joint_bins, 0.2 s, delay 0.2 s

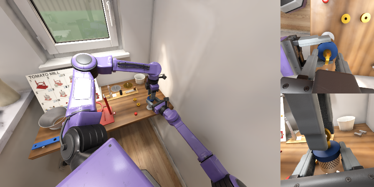R joints 56 -8 101 62 116 12 -70, 505 320 101, 22 97 -14, 98 -22 0, 53. L joints 132 56 42 101 -43 -91 -150, 505 321 143, 0 0 -100, 50 87 0, 42. Torso joints 685. Head 43 44. Camera 109 56 624, 52 49 -70, 69 -73 0

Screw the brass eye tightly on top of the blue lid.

128 128 128 128 128 128 127 131 138 119 112 128 133 140 203 113 128 128 128
